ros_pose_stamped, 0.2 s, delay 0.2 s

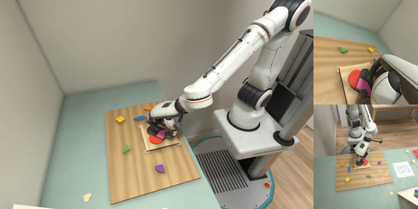R 526 67 31, 0 2 -100, 72 -69 -1, 15, tips 24 40 155, 25 89 157, 9 64 89, -14 60 79, -31 60 72. Base. Camera 619 558 649, -11 -74 -66, -98 18 -3
pose: {position: {x: 0.5258, y: 0.0667, z: 0.0312}, orientation: {x: -0.920, y: -0.392, z: -0.003, w: 0.008}}
gripper: {position: 0.0146}
thumb: {thumb_x: 0.0245, thumb_y: 0.0404, thumb_z: 0.1549}
index: {index_x: 0.0247, index_y: 0.0886, index_z: 0.1567}
middle: {middle_x: 0.0090, middle_y: 0.0640, middle_z: 0.0889}
ring: {ring_x: -0.0141, ring_y: 0.0601, ring_z: 0.0794}
little: {little_x: -0.0313, little_y: 0.0597, little_z: 0.0723}
base: {forward: 0.0000, left: 0.0000, turn_left: 0.000}

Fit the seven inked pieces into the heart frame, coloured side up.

pose: {position: {x: 0.5257, y: 0.0700, z: 0.0247}, orientation: {x: -0.920, y: -0.392, z: -0.004, w: 0.007}}
gripper: {position: 0.0000}
thumb: {thumb_x: 0.0252, thumb_y: 0.0473, thumb_z: 0.1524}
index: {index_x: 0.0258, index_y: 0.0825, index_z: 0.1542}
middle: {middle_x: 0.0090, middle_y: 0.0640, middle_z: 0.0888}
ring: {ring_x: -0.0143, ring_y: 0.0605, ring_z: 0.0790}
little: {little_x: -0.0303, little_y: 0.0590, little_z: 0.0720}
base: {forward: -0.0001, left: -0.0001, turn_left: 0.000}
